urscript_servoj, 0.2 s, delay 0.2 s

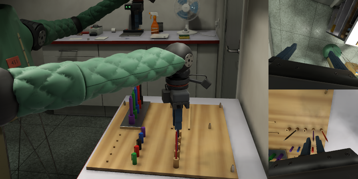R joints 94 48 -94 100 -88 88 37, 807 -245 137, 0 1 -100, 25 -97 0, 18. L joints -13 85 40 108 94 -117 17, 538 692 320, 0 0 -100, 0 -100 0, 110. Torso joints 607. Base. Camera 842 -1095 555, -18 92 -34, 98 18 -4
servoj([1.6402, 0.8342, -1.6376, 1.7411, -1.5314, 1.5354, 0.6480]) # right
rq_move(214) # right
servoj([-0.2328, 1.4806, 0.6991, 1.8929, 1.6327, -2.0343, 0.2955]) # left
rq_move(0) # left
set_torso([0.607])
set_base([0.000, 0.000, 0.0000])

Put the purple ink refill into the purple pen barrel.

servoj([1.6399, 0.8336, -1.6380, 1.7399, -1.5314, 1.5362, 0.6474]) # right
rq_move(249) # right
set_base([0.000, 0.000, 0.0002])
